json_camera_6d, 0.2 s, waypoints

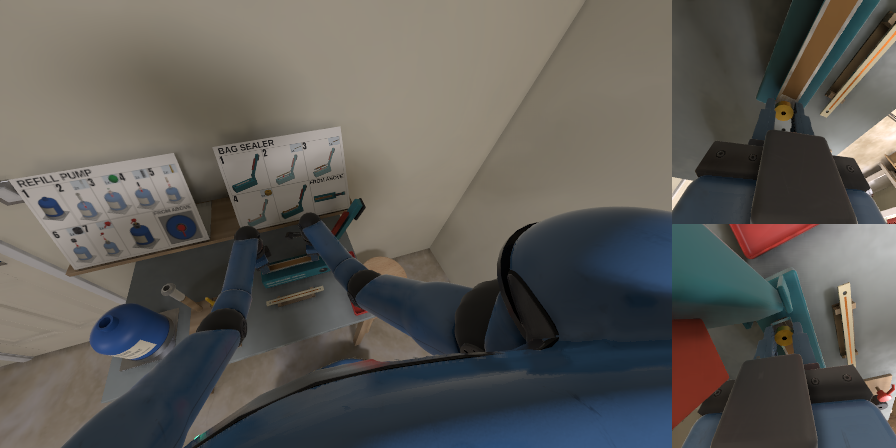R -90 130 971, 0 60 80, 8 80 -60, 26. L -292 177 934, 0 60 80, 53 68 -51, 26. Base. Camera 968, 0 -60 -80
{"right": {"position": [-0.090, 0.130, 0.971], "rotation": [0.997, -0.063, 0.048, 0.080, 0.799, -0.596], "gripper": 0.026}, "left": {"position": [-0.292, 0.177, 0.934], "rotation": [0.850, -0.421, 0.318, 0.528, 0.679, -0.511], "gripper": 0.026}, "base": [0.000, 0.000, 0.000]}

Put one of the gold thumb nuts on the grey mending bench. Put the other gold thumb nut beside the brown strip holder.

{"right": {"position": [-0.091, 0.130, 0.972], "rotation": [0.774, -0.507, 0.380, 0.633, 0.620, -0.463], "gripper": 0.016}, "left": {"position": [-0.292, 0.178, 0.935], "rotation": [0.404, -0.731, 0.550, 0.915, 0.322, -0.244], "gripper": 0.016}, "base": [0.000, 0.000, 0.000]}
